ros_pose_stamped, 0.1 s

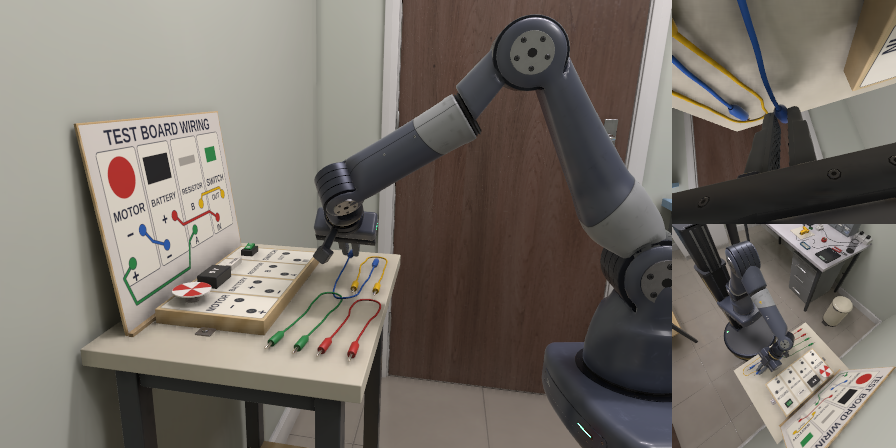R 490 -272 40, -14 -71 -69, 97 -23 4, 10. Base. Camera 552 686 349, -3 -97 -26, -100 3 1
pose: {position: {x: 0.4896, y: -0.2716, z: 0.0402}, orientation: {x: 0.724, y: 0.565, z: -0.298, w: 0.260}}
gripper: {position: 0.0105}
base: {forward: 0.0000, left: 0.0000, turn_left: 0.000}

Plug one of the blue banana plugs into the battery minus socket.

pose: {position: {x: 0.5007, y: -0.2552, z: 0.0651}, orientation: {x: 0.773, y: 0.514, z: -0.225, w: 0.295}}
gripper: {position: 0.0000}
base: {forward: -0.0001, left: 0.0001, turn_left: 0.000}
